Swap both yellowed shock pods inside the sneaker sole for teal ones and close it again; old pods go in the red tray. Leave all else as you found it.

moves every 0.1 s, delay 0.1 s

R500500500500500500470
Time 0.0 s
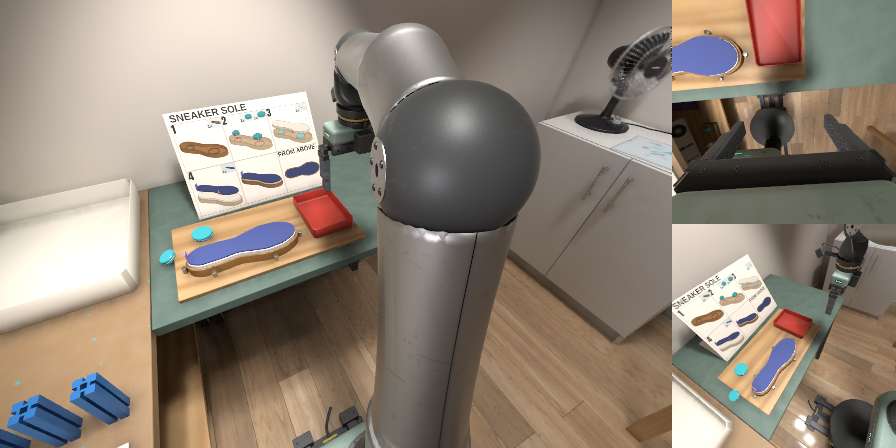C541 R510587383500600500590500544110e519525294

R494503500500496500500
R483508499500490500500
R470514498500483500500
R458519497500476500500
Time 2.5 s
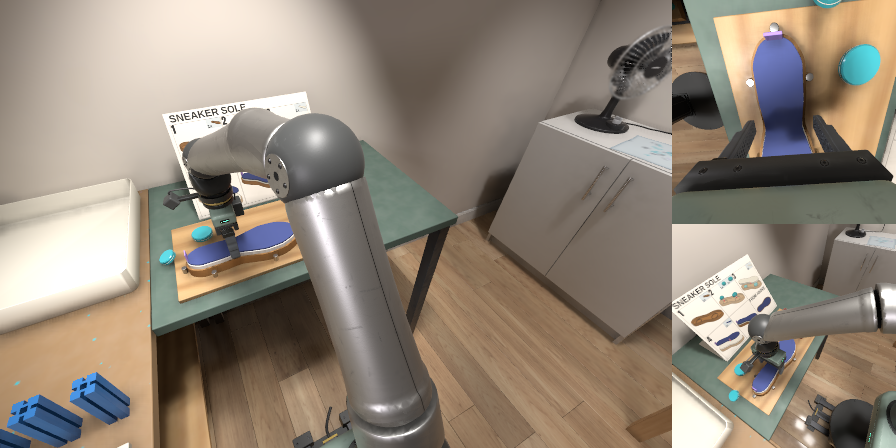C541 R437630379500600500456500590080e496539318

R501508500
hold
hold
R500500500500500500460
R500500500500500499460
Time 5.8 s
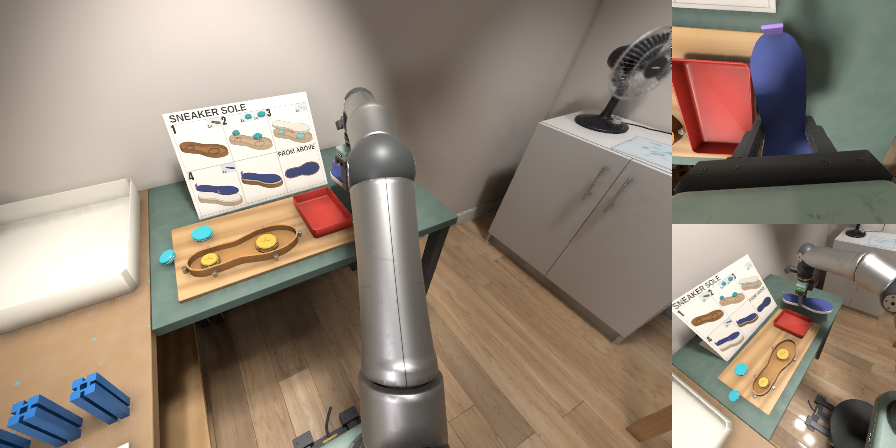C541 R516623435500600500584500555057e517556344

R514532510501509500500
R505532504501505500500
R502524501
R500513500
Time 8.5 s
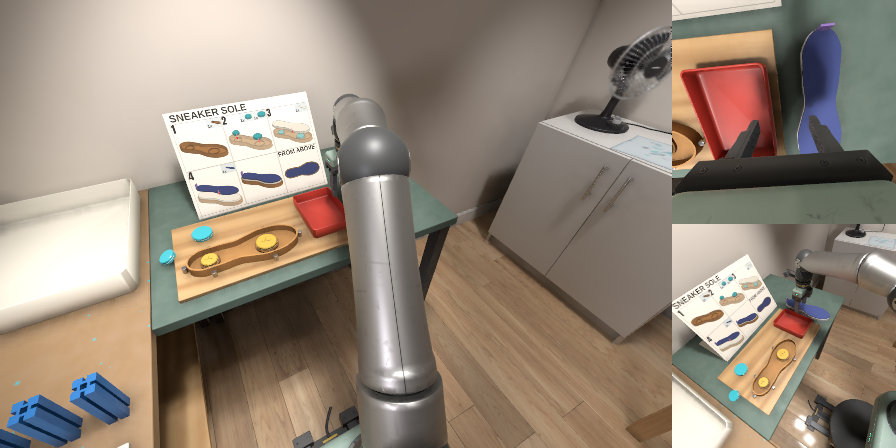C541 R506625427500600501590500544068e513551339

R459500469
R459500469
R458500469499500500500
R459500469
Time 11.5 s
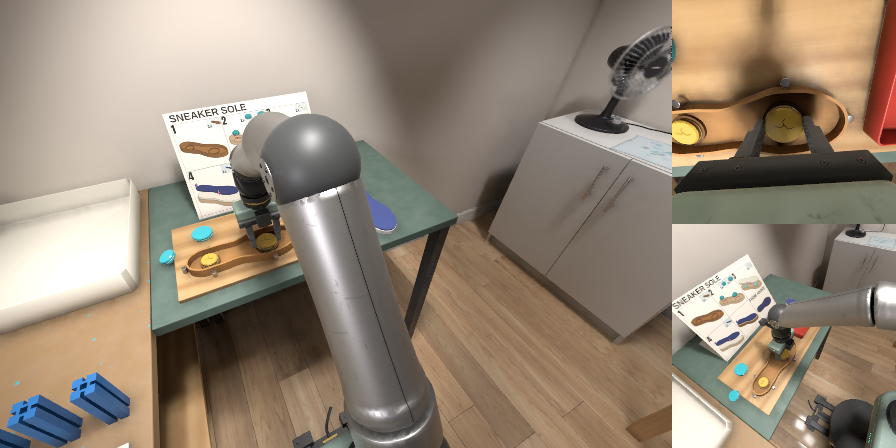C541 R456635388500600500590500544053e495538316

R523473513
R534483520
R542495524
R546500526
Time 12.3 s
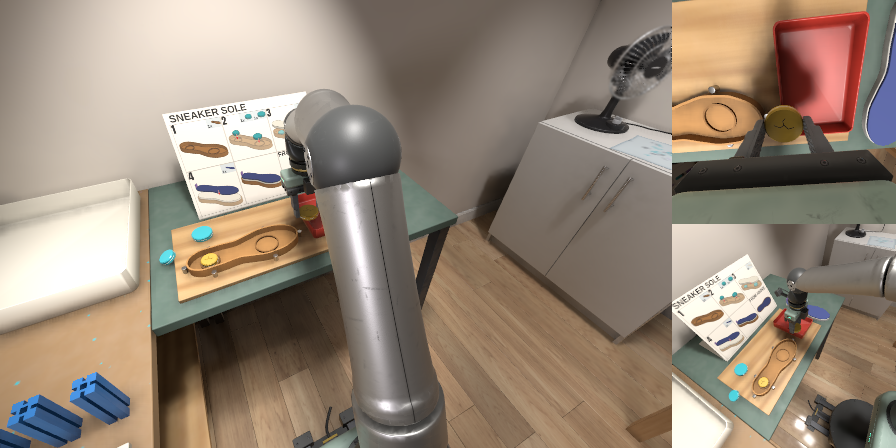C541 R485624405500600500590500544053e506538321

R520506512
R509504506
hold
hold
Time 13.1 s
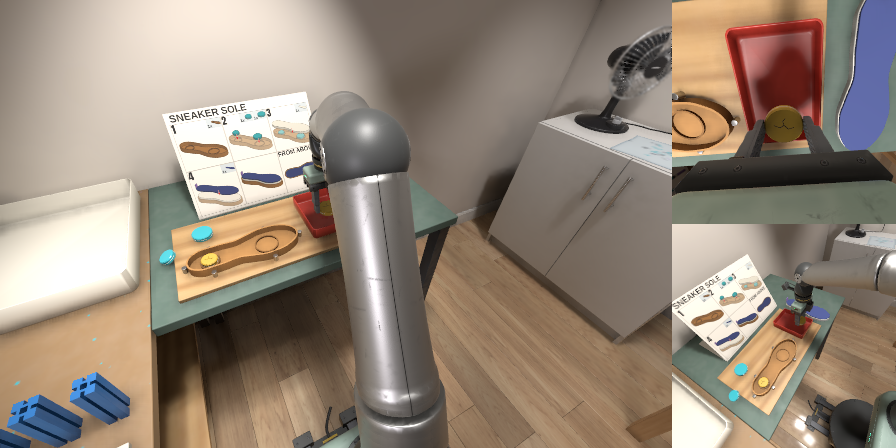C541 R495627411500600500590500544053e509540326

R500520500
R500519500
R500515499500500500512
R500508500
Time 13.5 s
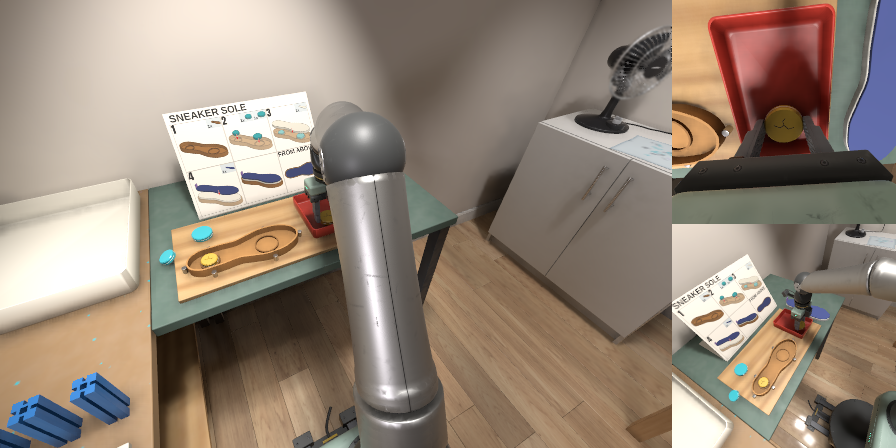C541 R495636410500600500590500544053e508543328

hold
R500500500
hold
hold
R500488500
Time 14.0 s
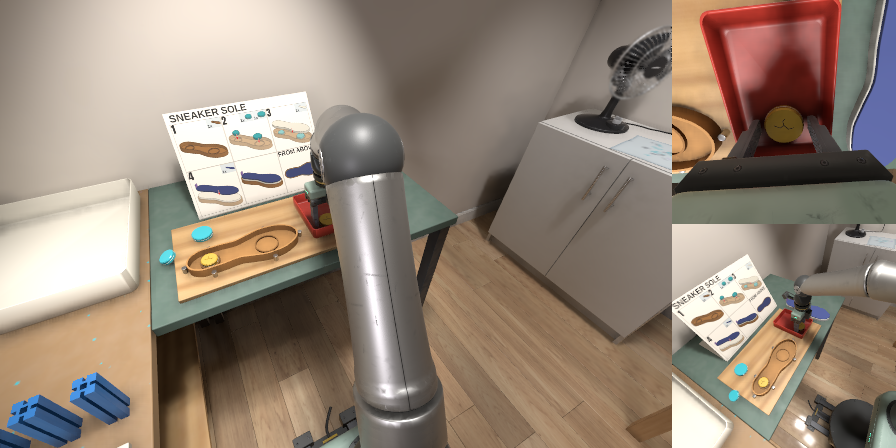C541 R495638410500600500590500544065e508543329

R498476499
R488471493
R475473487500500500490
R463484481
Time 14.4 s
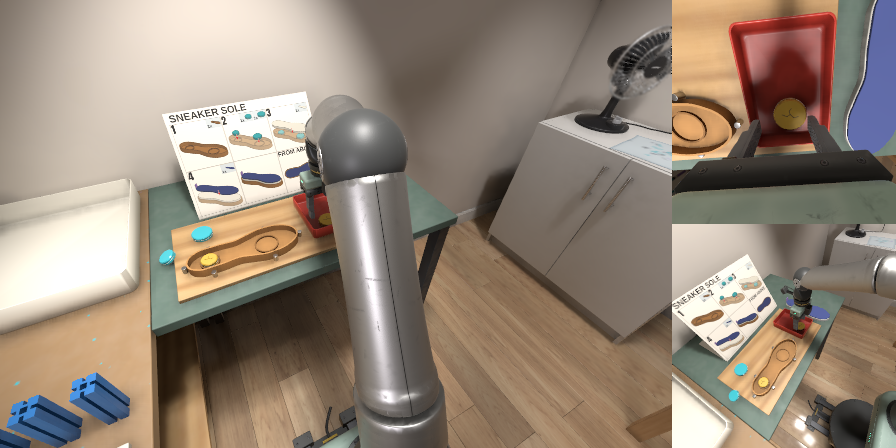C541 R491628408500600500590500544062e508540325

R456495477
R453500475
R452500474
R452500474
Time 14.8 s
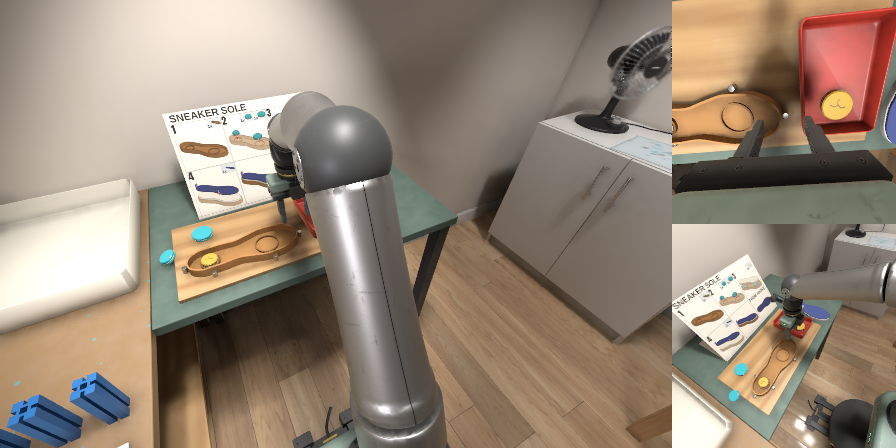C541 R472625398500600500590500544055e503537319

R452500475
R452500475
R452500475e480502490
R453500474
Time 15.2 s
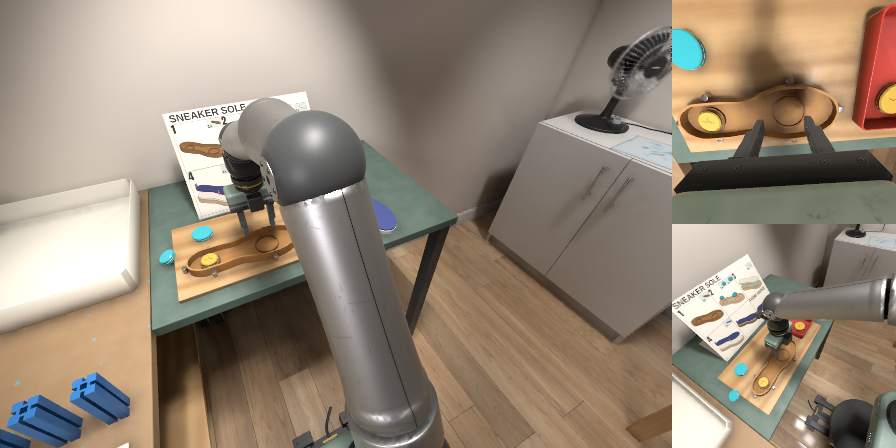C541 R451625387500600500590500544055e496537314

R452501474
R453501476
R456504477
R470511484
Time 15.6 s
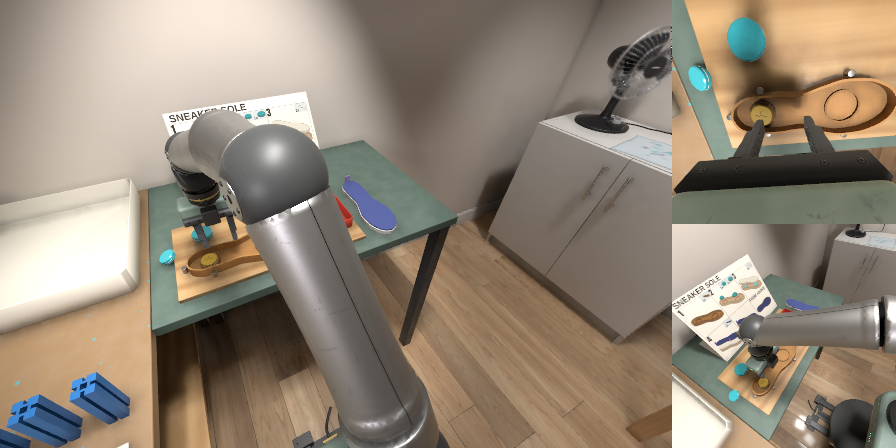C541 R430625375500600500590500544055e487538310

R485517491
R494513497
hold
hold
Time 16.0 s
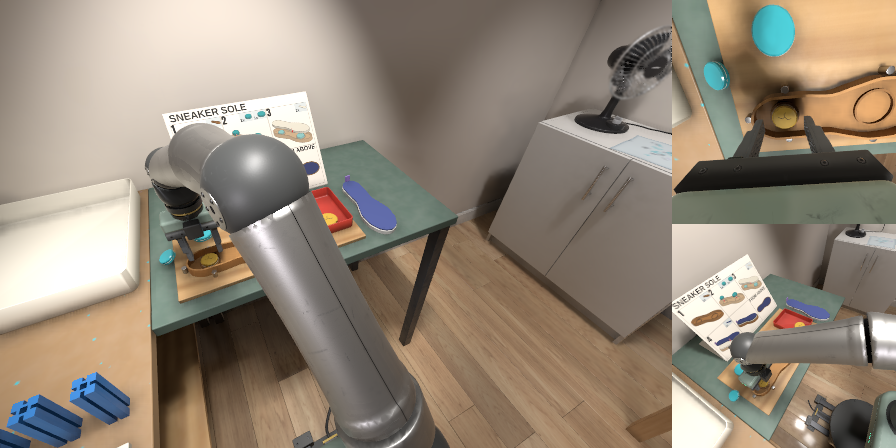C541 R423631372500600500590500544055e482541311

hold
R501506501
R501513501
R501515501
R501513501
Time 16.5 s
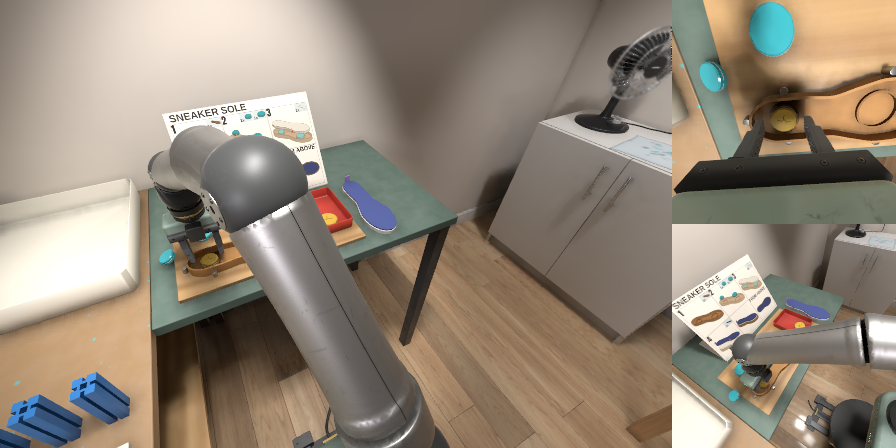C541 R424633372500600500590500544055e482541311

hold
R500502500
R500500499500500500460
R500500500500500500460
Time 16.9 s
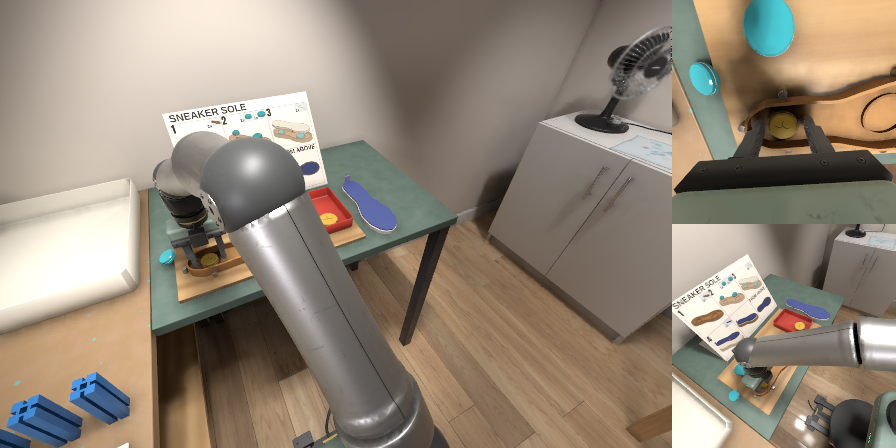C541 R424637372500600500590500544055e481542312

R500500500500500500460
R500500500500500500490
R500498500500500500490
R500488500500500500490
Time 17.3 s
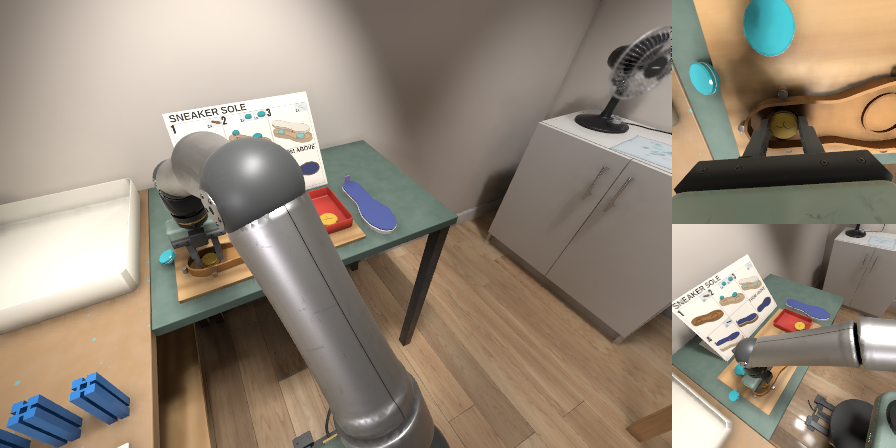C541 R424637372500600500590500544039e481542312

R502477502
R511472509
R521473518
R531483527
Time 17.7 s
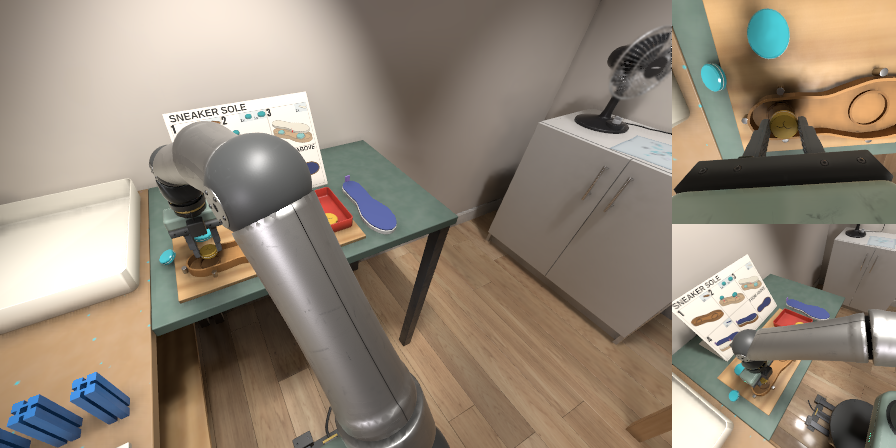C541 R426628374500600500590500544039e484540311

R537495533
R540501536
R541500536
R541500536
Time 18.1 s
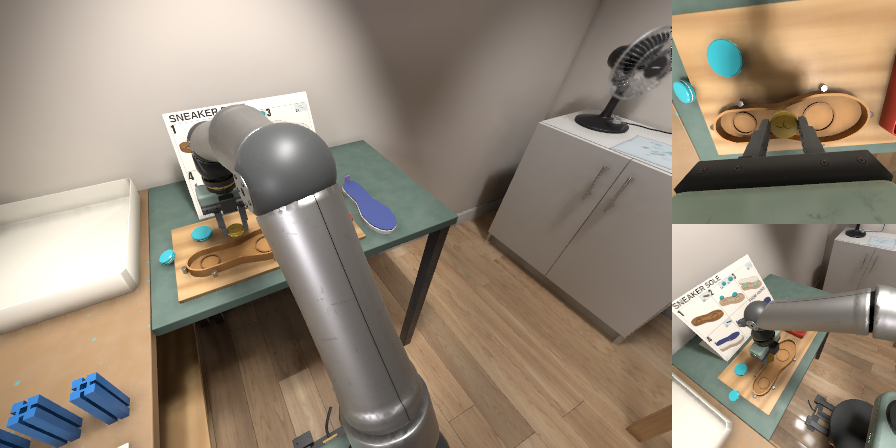C541 R441624388500600500590500544039e490540316

R541500535
R540500536
R540500536
R540501535
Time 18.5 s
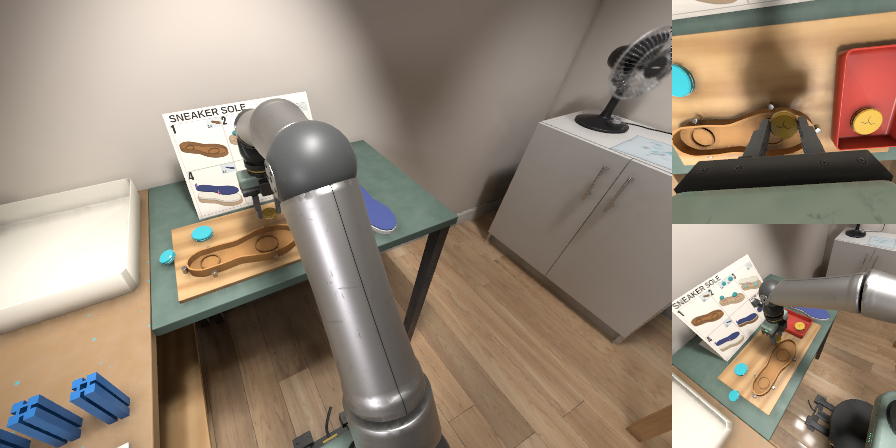C541 R459624404500600500590500544039e495543324

R541500535
R540500535
R538501533
R529504525
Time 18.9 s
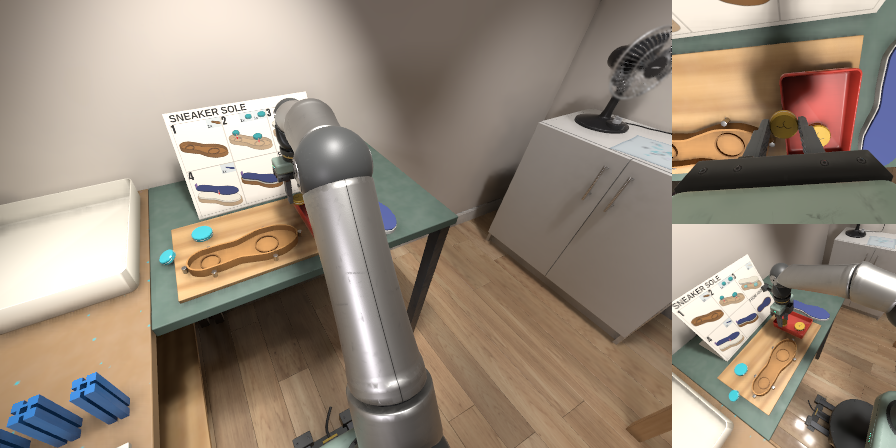C541 R477624419500600500590500544039e501549334

R518506516
R508504508
hold
hold
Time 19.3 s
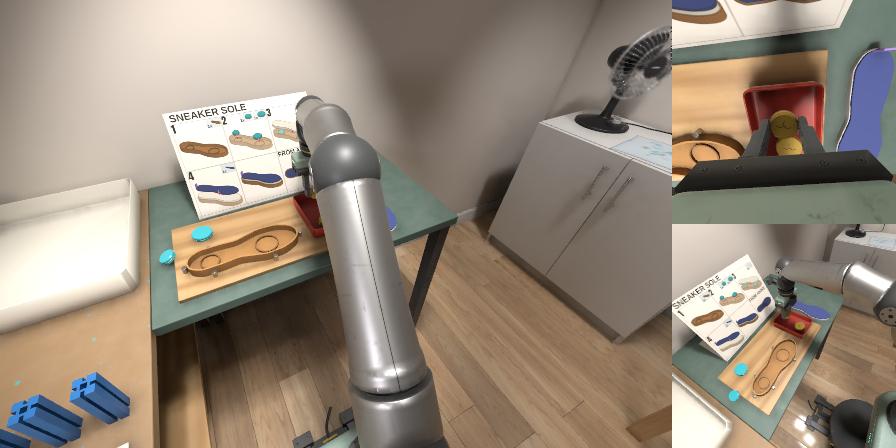C541 R486626427500600500590500544039e504554340

R500500500
R500501500
R500507500
R500514500
R500519500
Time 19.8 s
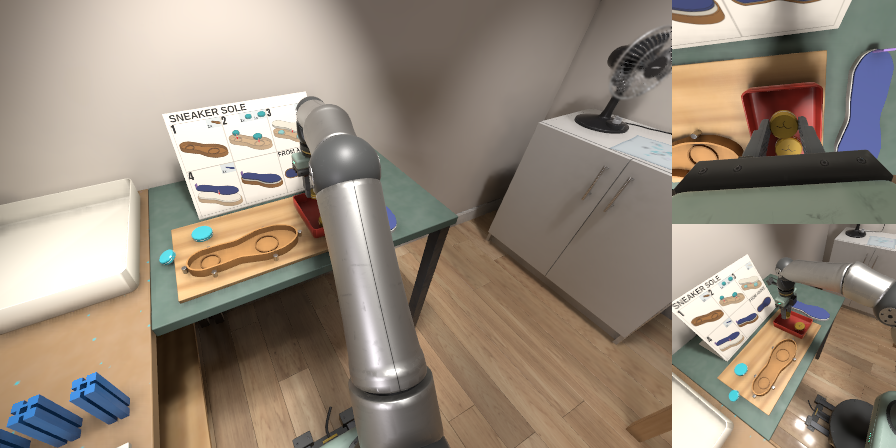C541 R486627428500600500590500544039e504554340

R500520500
R500518499
R500514500500500500512
R500508500
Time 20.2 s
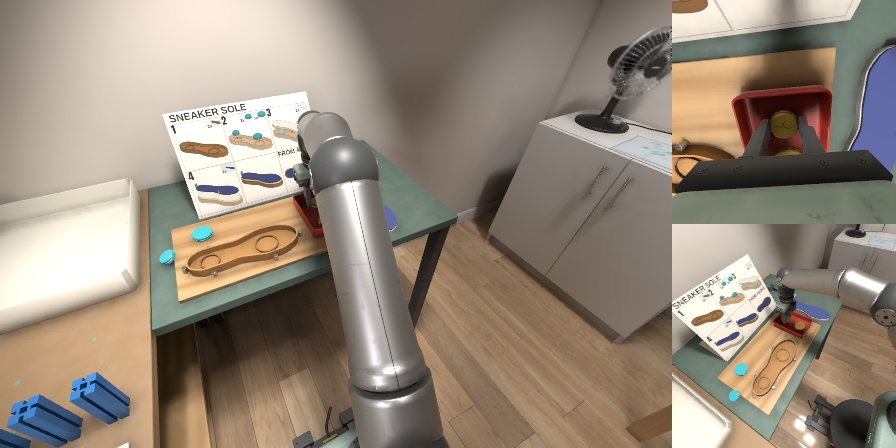C541 R486636427500600500590500544043e504556342

R500503500
hold
hold
R500487500
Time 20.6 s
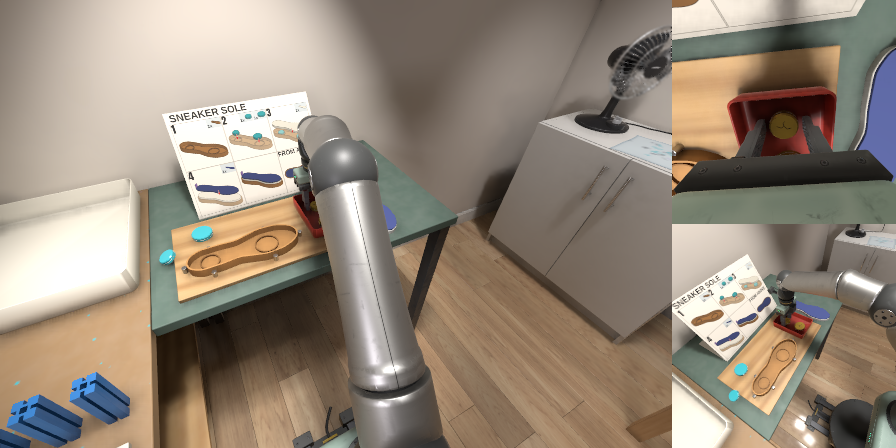C541 R486637427500600500590500544051e504556342

R498475499
R487471495
R473475490500500500519
R460484485
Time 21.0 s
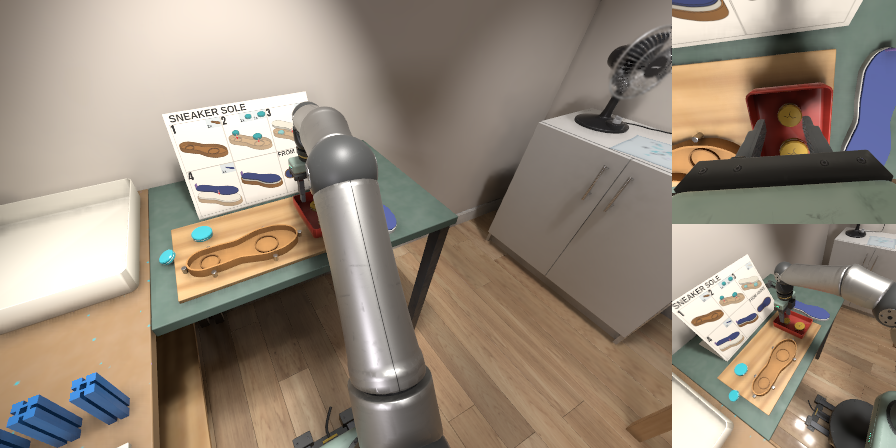C541 R482628426500600500590500544051e503554340

R453495482
R449501480
R449500480
R449500480
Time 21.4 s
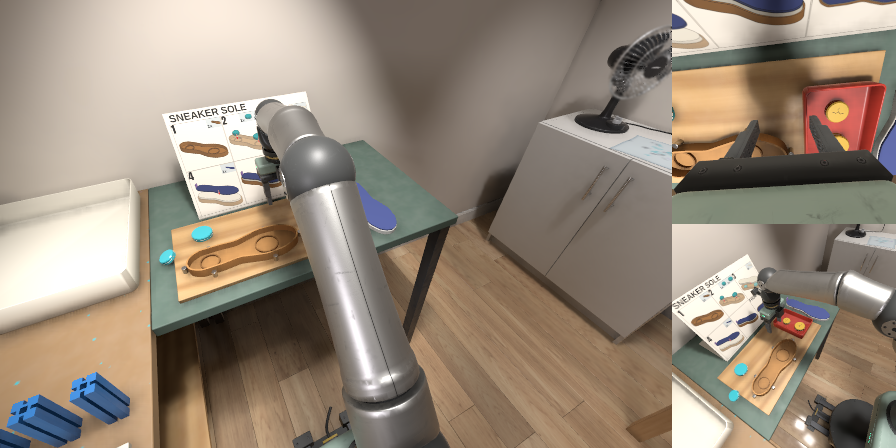C541 R461625418500600500590500544070e495552335

R448500480
R448500480
R449501480
R450500481
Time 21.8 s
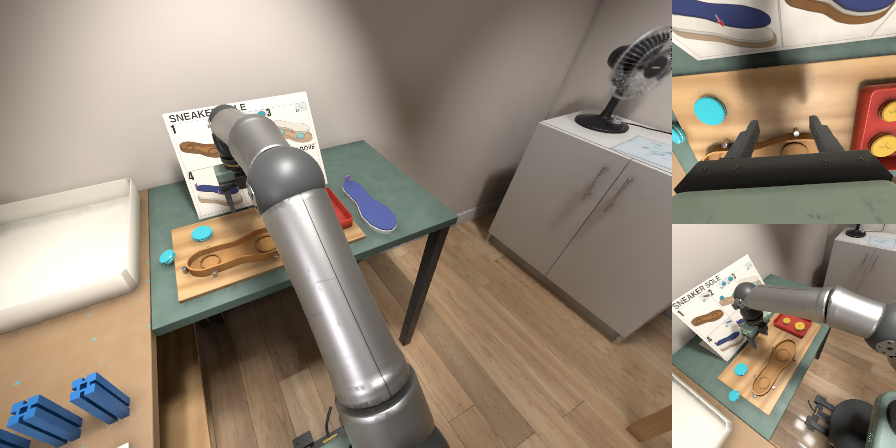C541 R438625409500600500590500544070e485554332

R449500481
R449502481
R454505482
R469513487
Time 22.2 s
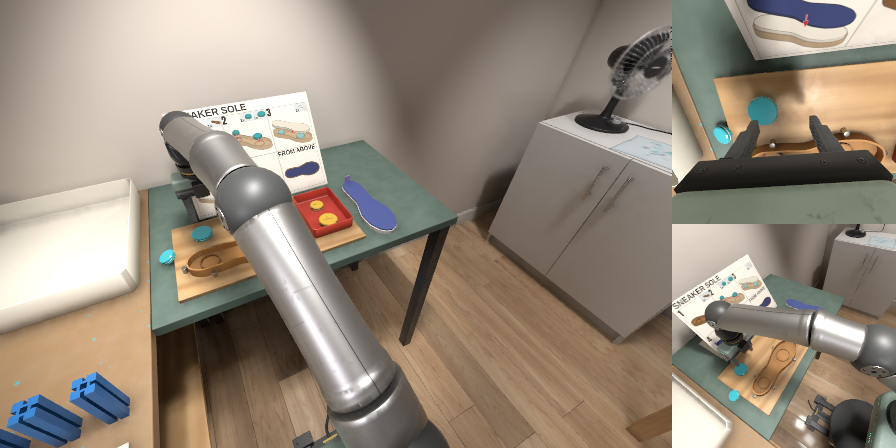C541 R416625400500600500590500544070e474561330

R485518494
R495513498
hold
hold
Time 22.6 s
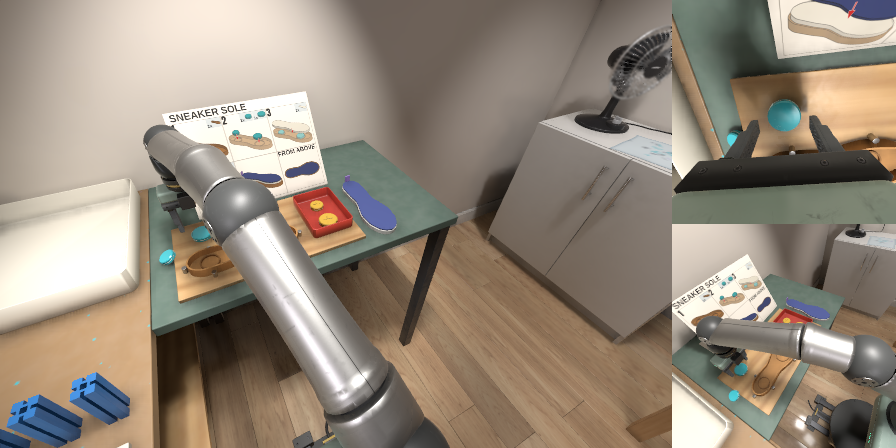C541 R410631397500600500590500544070e469565329

hold
R500507501
R500515501
R501518501
R501515500
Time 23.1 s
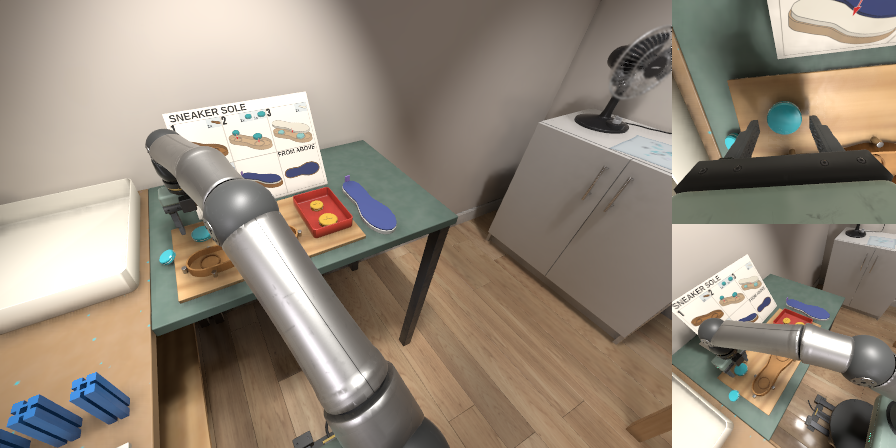C541 R410634397500600500590500544070e469566330

R500508500
hold
R500500500
R500500500500500500460
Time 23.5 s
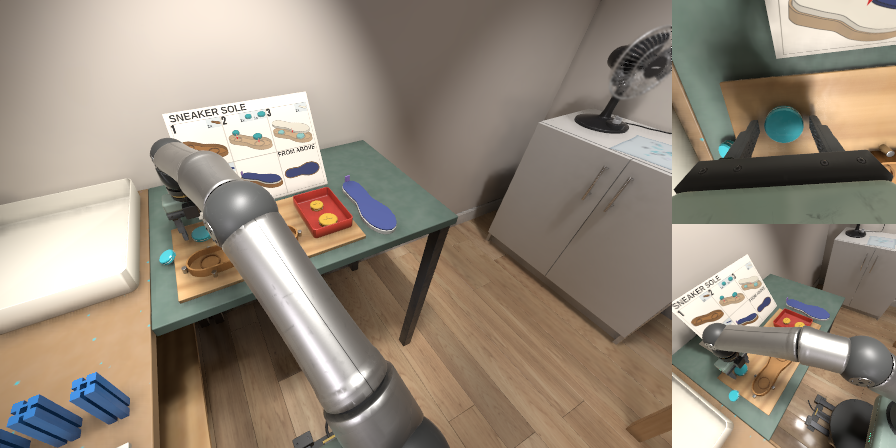C541 R410638398500600500590500544070e469566330

R500500500500500500460
R500500500500500500460
R501500500500500500490
R501498500500500500490
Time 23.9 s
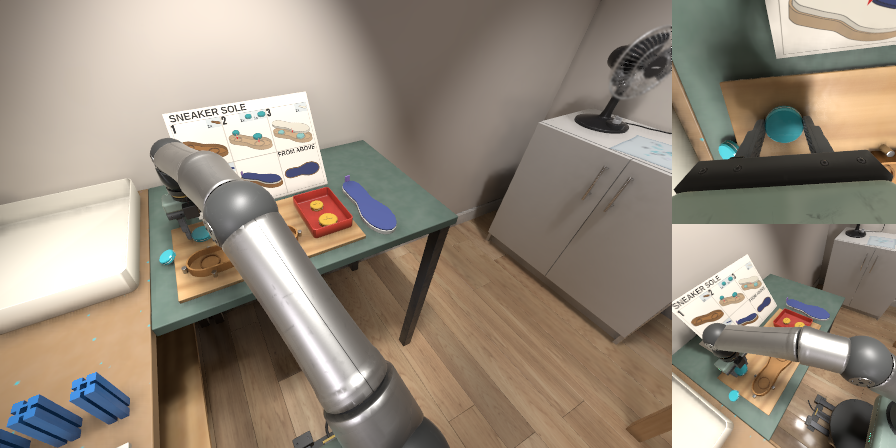C541 R410638398500600500590500544052e469566330

R500488500500500500490
R502478500
R515475497499500499500
R531479493498500499500
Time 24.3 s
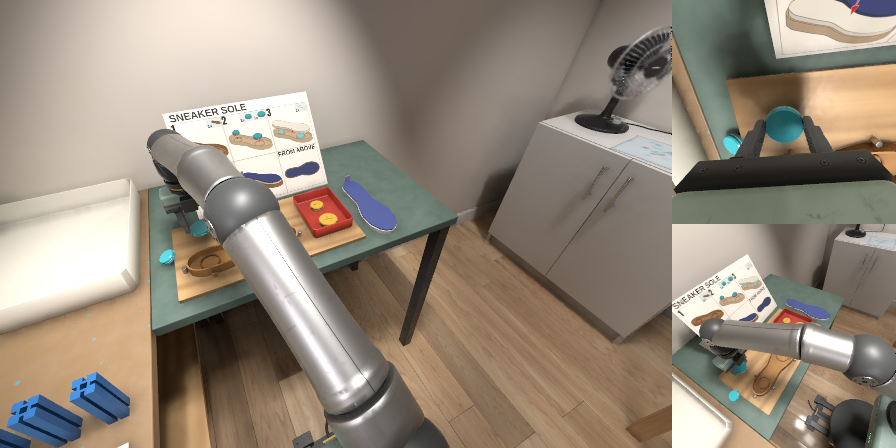C541 R411632397500600500590500544052e469565329

R543487490497500499500
R550495489497500498500
R552500489497500498500
R553500488496500498500
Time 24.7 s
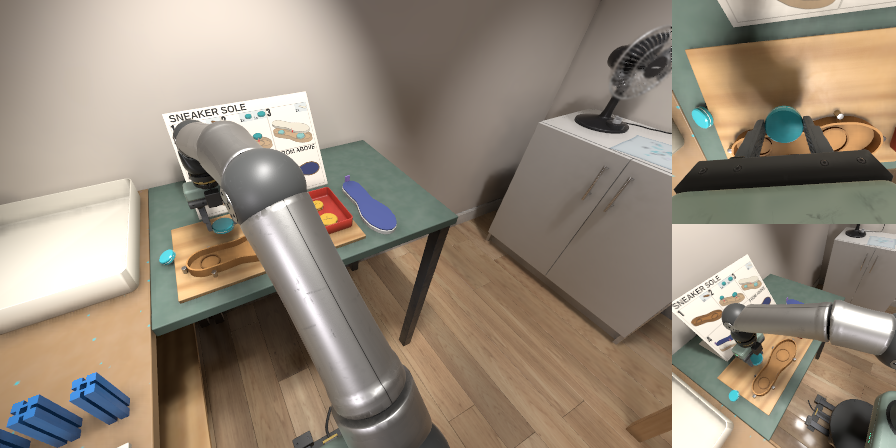C541 R431627393502600496590500544052e480551325

R552500488496500498500
R549501489497500498500
R535507492498500499500
R519514496498500499500
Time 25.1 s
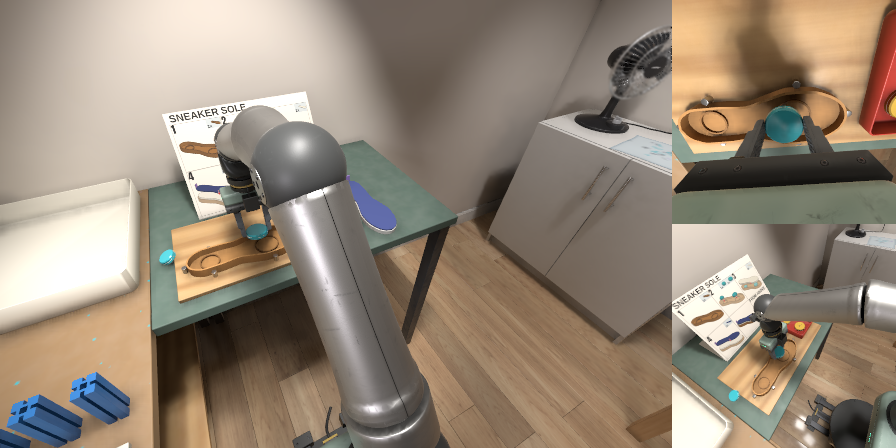C541 R453628388504600492590500544052e491541319

R507511499
hold
R500500500
hold
R500501500
R500508500
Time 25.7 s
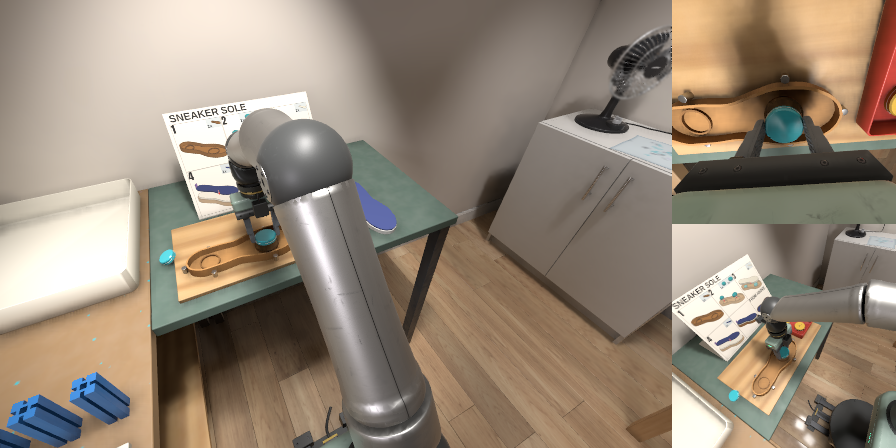C541 R456632388505599490590500544052e493541319

R499514501
R499511502501500501500
R499505502503500502500
R499503501507500503500
